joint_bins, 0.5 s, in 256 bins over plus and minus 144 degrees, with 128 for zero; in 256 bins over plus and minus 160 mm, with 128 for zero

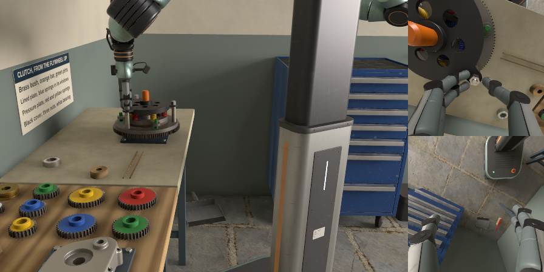R joints -23 51 133 46 -96 -58, 301 -338 227, 0 0 -100, 0 100 0, 126, tips 0 -75 146, 12 74 147, -12 74 147. L joints -23 49 110 45 -80 0, 327 415 138, 2 -1 -100, -96 27 -3, 22, tips 0 20 145, 12 -19 147, -12 -19 147. Torso joints 917. Base. Camera -878 785 455, 83 -46 -32, -48 -88 1

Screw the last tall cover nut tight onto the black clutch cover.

128 128 128 128 128 128 255 128 128 128 128 128 128 128 128 128 128 128 128 127 128 137 0 128 118 124 128 136 125 128 136 125 128 128 128 128
